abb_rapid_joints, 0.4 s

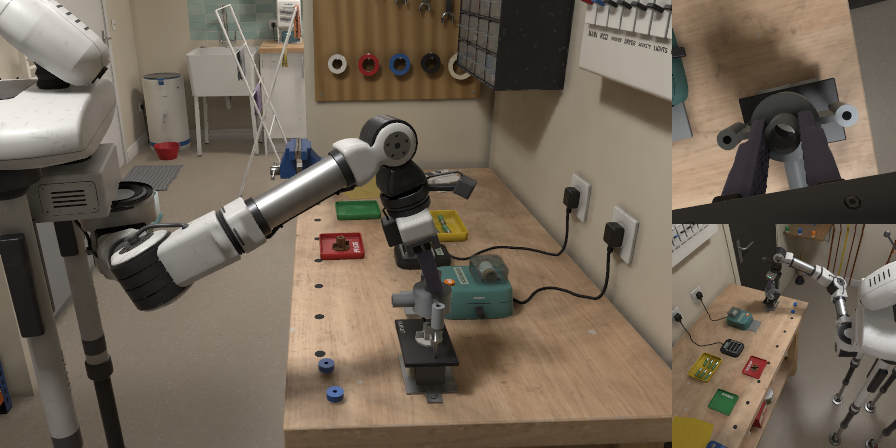R joints 80 104 -66 81 -83 97 15, 725 -346 171, 31 -5 -95, -17 -99 0, 24. Torso joints 522. Base. Camera 424 -1111 597, 18 91 -38, 98 -20 -1
MoveAbsJ [80.3,104.3,-66.5,81.0,-83.4,97.1,14.7], vmax, fine, tool0;
g_MoveTo 23.9;
Set_torso [522.0];
Set_base [0.0,0.0,0.0];

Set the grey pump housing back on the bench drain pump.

MoveAbsJ [80.9,103.7,-66.7,82.0,-83.7,96.6,14.9], vmax, fine, tool0;
g_MoveTo 0.0;
